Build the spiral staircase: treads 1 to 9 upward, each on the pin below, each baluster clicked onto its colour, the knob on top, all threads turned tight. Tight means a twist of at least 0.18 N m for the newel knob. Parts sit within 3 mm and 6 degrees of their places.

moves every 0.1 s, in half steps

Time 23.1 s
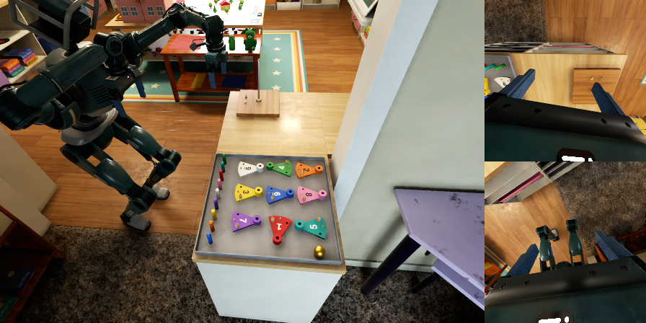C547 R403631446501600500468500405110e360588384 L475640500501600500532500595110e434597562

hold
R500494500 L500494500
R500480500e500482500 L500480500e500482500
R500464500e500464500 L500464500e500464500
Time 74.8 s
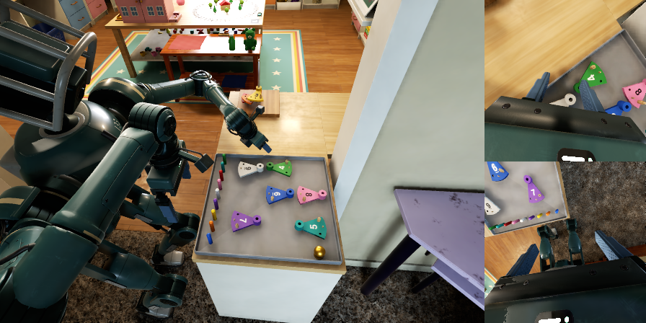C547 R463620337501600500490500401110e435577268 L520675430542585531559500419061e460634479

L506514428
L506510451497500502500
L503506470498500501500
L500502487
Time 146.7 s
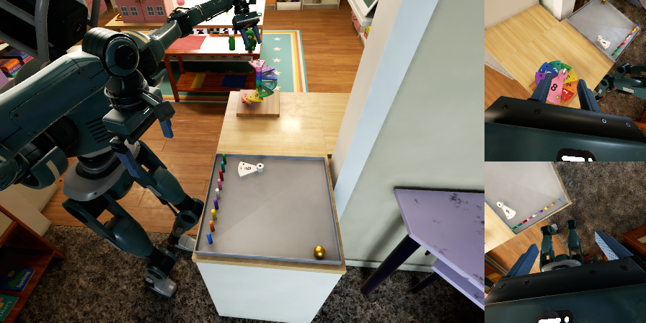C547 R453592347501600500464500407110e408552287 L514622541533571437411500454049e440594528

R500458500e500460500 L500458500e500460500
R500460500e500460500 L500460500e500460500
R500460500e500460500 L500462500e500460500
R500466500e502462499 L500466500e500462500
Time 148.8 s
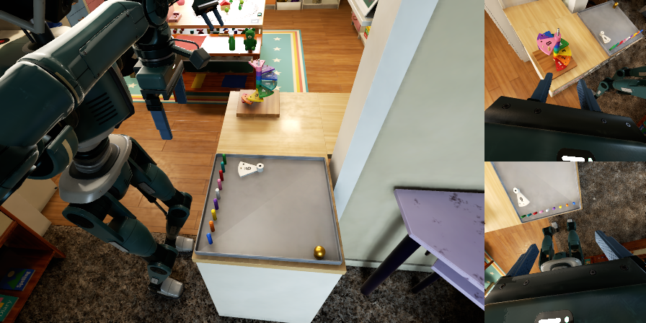C547 R465582361501600500489500401110e437539292 L474612565548571448426500433049e405581532

hold
hold
hold
hold
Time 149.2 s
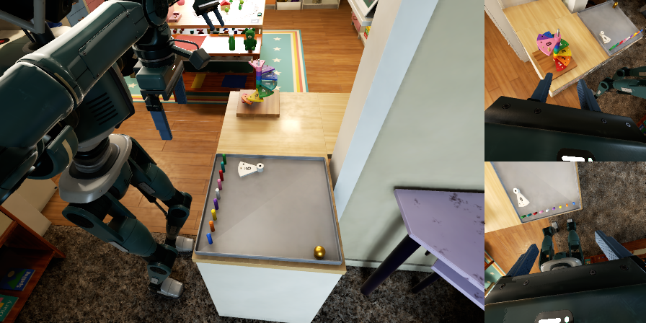C547 R465582361501600500489500401110e437539292 L475612565547571448426500433049e406581532

L506510481501494502500
L511520457501486502503
L514528435502480503500
L518534420502476503500
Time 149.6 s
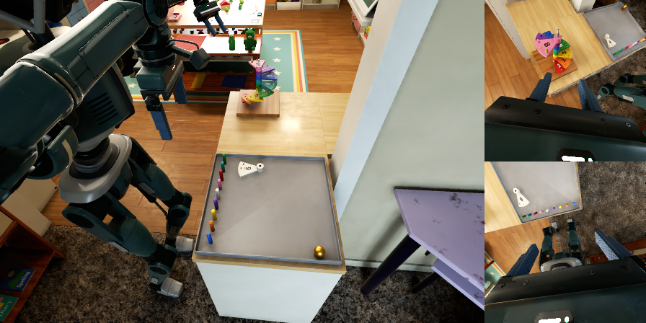C547 R465582361501600500489500401110e437539292 L477616555551573454433500425052e394583532

L522540409502472503500e424516484
L523542403502470503500e435512483
L523542401502470503500e445506483
L523544401502470503500
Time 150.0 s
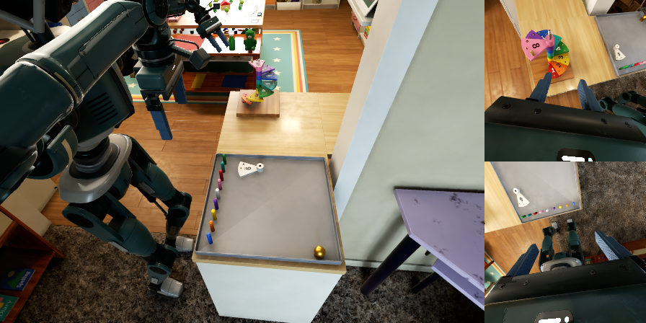C547 R465582361501600500489500401110e437539292 L482625535558575468451500413052e380585528

L525542402502468503503
L523542403501468504500
L521542405501470504500e515474504
L523542406501470504500e534480512
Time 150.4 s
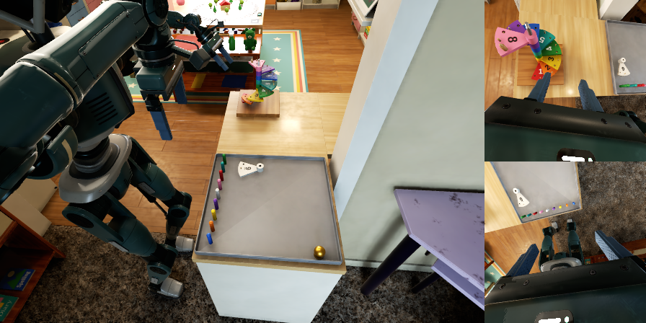C547 R465582361501600500489500401110e437539292 L488634514561577482472500404055e379580528

L524540408501470504500e550490517
L521542407501470504500e567502520
L522542409501470504500
L524540408499470506500
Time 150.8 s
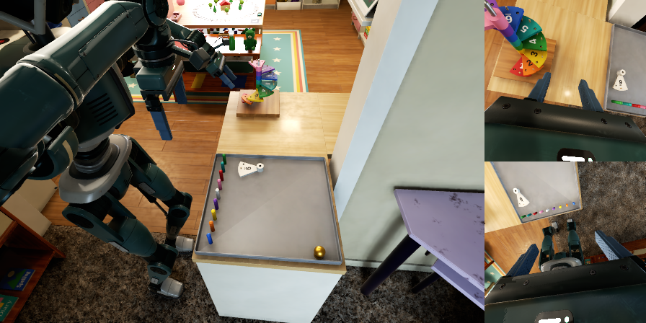C547 R465582361501600500489500401110e437540292 L492643493561579496492500400055e393580532

L525540407501468504503
L527540408501466504500
L525540407500468503500
L523542406500468503500e667512451
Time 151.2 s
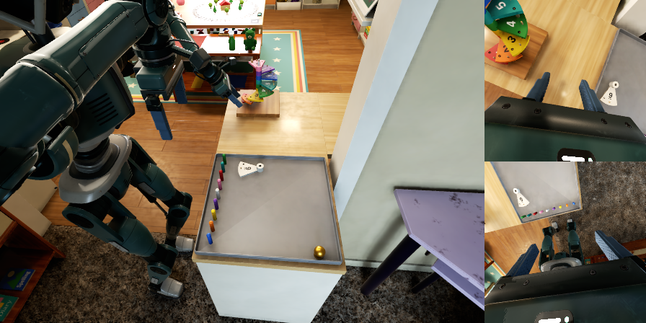C547 R465582361501600500489500401110e437539292 L498652473558581509515500401058e424582530

L523544406499468506500e664518429
L524542405499470506500e649524412
L523544403498470504500e626536404
L525542402498470504503e607542396
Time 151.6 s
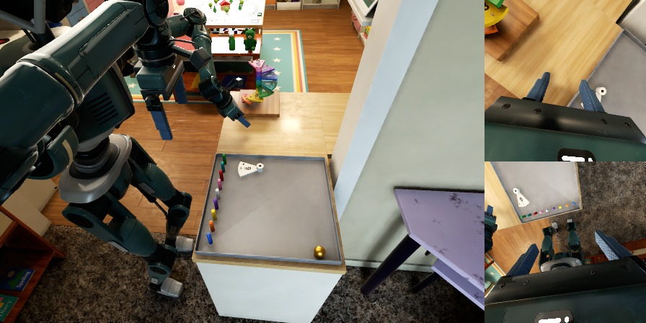C547 R465582361501600500489500401110e437539292 L502660455553583520535500406058e456588512

L522542402496470505500e591540388
L522542402498470504500
L522542402498470504500
L521540405497472502500
